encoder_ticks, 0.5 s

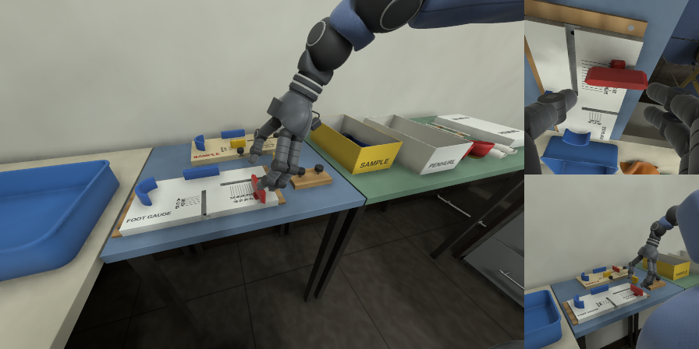R joints 144 47 -111 134 -44 40 3, 481 -50 103, -5 45 -89, -97 -24 -6, 80, tips 0 -52 177, 15 50 178, -15 50 178. Torso joints 304. Base. Camera 141 -15 335, 80 -9 -59, -11 -99 0
3690,2585,788,3578,1543,2506,2077,80,0,-52,177,15,50,178,-15,50,178,304,0,0,2048

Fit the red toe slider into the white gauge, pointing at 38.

3761,2453,796,3580,1439,2489,2438,52,0,-39,177,15,36,178,-15,37,178,303,0,0,2048
